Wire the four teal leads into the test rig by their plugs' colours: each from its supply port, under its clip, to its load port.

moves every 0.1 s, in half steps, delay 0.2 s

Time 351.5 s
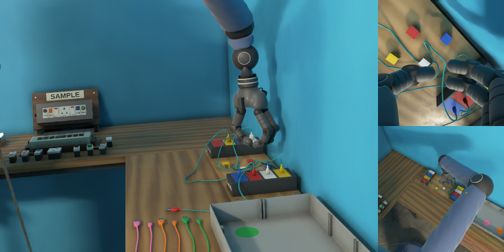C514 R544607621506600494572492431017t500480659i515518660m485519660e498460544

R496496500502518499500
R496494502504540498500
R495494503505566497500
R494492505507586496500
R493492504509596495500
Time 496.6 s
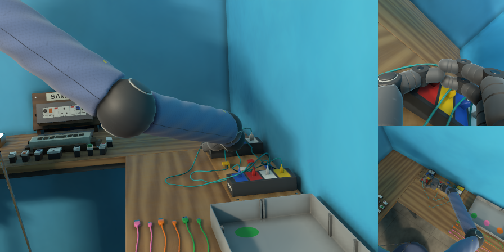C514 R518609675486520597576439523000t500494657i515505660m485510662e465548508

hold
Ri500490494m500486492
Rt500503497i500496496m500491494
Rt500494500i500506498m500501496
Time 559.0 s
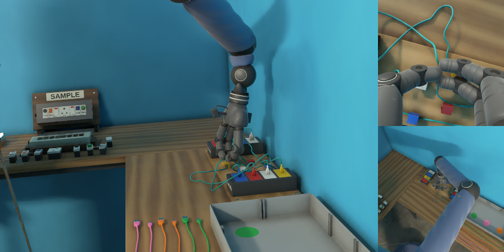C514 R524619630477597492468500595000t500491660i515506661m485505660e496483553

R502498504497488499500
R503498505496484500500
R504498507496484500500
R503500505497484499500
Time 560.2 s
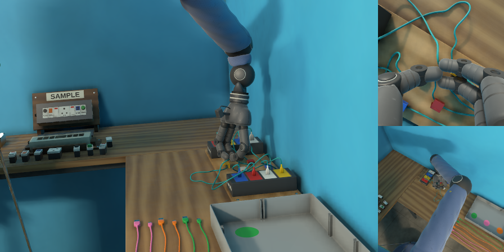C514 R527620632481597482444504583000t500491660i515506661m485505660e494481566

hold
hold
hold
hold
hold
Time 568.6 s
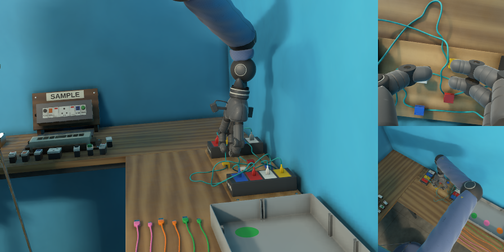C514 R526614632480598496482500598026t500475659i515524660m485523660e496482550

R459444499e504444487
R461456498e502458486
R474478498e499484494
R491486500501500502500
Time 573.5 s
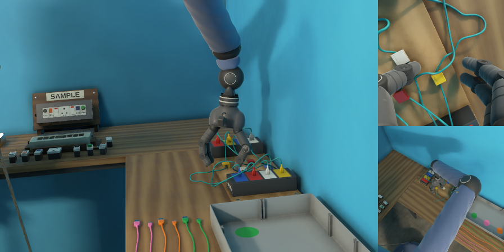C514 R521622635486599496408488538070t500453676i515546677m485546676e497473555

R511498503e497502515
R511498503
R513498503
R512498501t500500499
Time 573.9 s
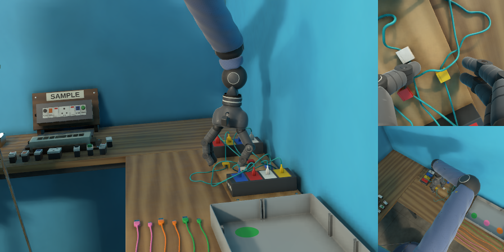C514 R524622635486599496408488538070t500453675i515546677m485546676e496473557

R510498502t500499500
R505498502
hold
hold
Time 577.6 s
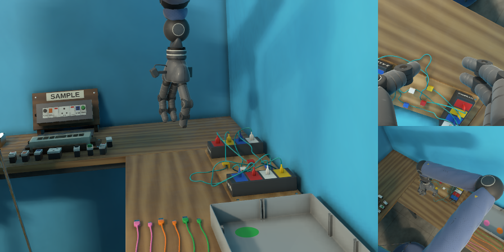C514 R487584630493600496455500589071t500453675i515546677m485546676e497452535

hold
hold
hold
hold
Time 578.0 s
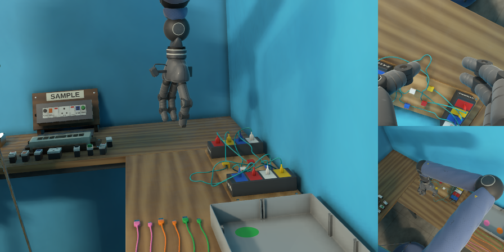C514 R487583630492600496456500590071t500453675i515546677m485546676e497452535

hold
hold
hold
hold
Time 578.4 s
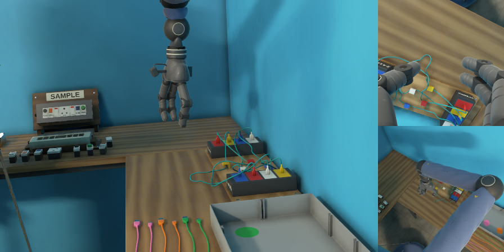C514 R487583630492600496456500590071t500453675i515546677m485546676e497452535

hold
hold
hold
hold
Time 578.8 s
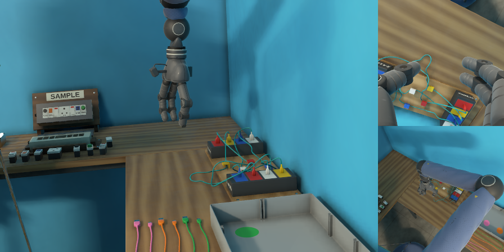C514 R487583630492600496456500590071t500453675i515546677m485546676e497452535

hold
hold
hold
hold
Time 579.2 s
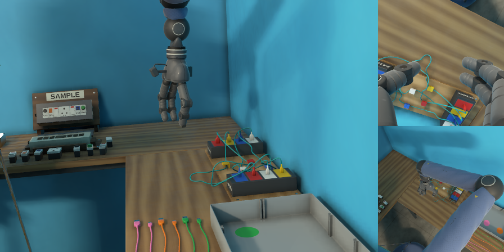C514 R487583630492600496456500590071t500453675i515546677m485546676e497452535

done
